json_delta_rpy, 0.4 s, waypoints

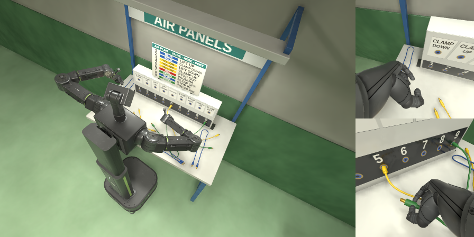R 450 -54 879, 9 63 -77, 71 -59 -39, 5, tips 15 25 91, 15 46 93, 6 38 53, -9 36 47, -18 35 43. L 405 372 1052, 10 -61 -78, -64 -64 42, 14, tips 14 -21 90, 14 -58 92, 5 -37 62, -8 -34 55, -18 -33 50. Base. Camera -328 -570 2212, 52 27 -81, 58 -81 10

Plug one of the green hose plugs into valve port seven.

{"right": {"position": {"x": 48.9, "y": -76.8, "z": -0.4}, "rotation": {"roll": 8.5, "pitch": 11.9, "yaw": -23.6}, "grip": 0.00, "thumb": {"thumb_x": 2.1, "thumb_y": 21.0, "thumb_z": -14.0}, "index": {"index_x": 6.1, "index_y": -23.0, "index_z": -21.0}, "middle": {"middle_x": 0.0, "middle_y": 0.0, "middle_z": 0.4}, "ring": {"ring_x": -0.2, "ring_y": 0.3, "ring_z": 0.0}, "little": {"little_x": 0.4, "little_y": -0.7, "little_z": 0.0}}, "left": {"position": {"x": 0.3, "y": 0.3, "z": -0.2}, "rotation": {"roll": 0.1, "pitch": 0.0, "yaw": 0.0}, "thumb": {"thumb_x": 0.1, "thumb_y": 0.6, "thumb_z": -0.4}, "index": {"index_x": -0.3, "index_y": -0.3, "index_z": 0.2}, "middle": {"middle_x": 0.0, "middle_y": 0.1, "middle_z": -0.8}, "ring": {"ring_x": -0.1, "ring_y": -0.2, "ring_z": 0.4}, "little": {"little_x": 0.6, "little_y": -0.1, "little_z": -0.2}}, "base": {"forward": 0.2, "left": 0.0, "turn_left": 0.0}}
